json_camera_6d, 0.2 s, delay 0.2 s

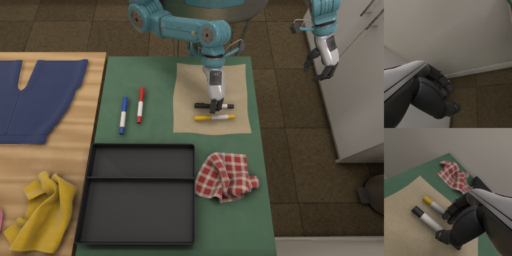R 76 -85 753, -1 38 92, 0 92 -38, 25, tips 15 27 125, 21 67 126, 4 67 126. L 407 -187 764, -3 40 92, -59 -75 30, 25, tips 15 -27 125, 22 -66 125, 5 -67 126. Base. Camera 699, 1 -38 -93
{"right": {"position": [0.076, -0.085, 0.753], "rotation": [1.000, 0.004, 0.006, -0.001, 0.924, -0.382], "gripper": 0.025, "thumb": [0.015, 0.027, 0.125], "index": [0.021, 0.067, 0.126], "middle": [0.004, 0.067, 0.126]}, "left": {"position": [0.407, -0.187, 0.764], "rotation": [-0.807, 0.530, -0.260, -0.589, -0.750, 0.301], "gripper": 0.025, "thumb": [0.015, -0.027, 0.125], "index": [0.022, -0.066, 0.125], "middle": [0.005, -0.067, 0.126]}, "base": [0.000, 0.000, 0.000]}

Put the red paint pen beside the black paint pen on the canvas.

{"right": {"position": [0.015, -0.096, 0.727], "rotation": [0.916, -0.367, 0.160, 0.400, 0.850, -0.342], "gripper": 0.045, "thumb": [0.015, 0.017, 0.125], "index": [0.021, 0.076, 0.126], "middle": [0.004, 0.077, 0.125]}, "left": {"position": [0.407, -0.187, 0.764], "rotation": [-0.806, 0.531, -0.260, -0.591, -0.748, 0.302], "gripper": 0.025, "thumb": [0.015, -0.027, 0.125], "index": [0.021, -0.066, 0.125], "middle": [0.005, -0.067, 0.126]}, "base": [0.000, 0.000, 0.000]}
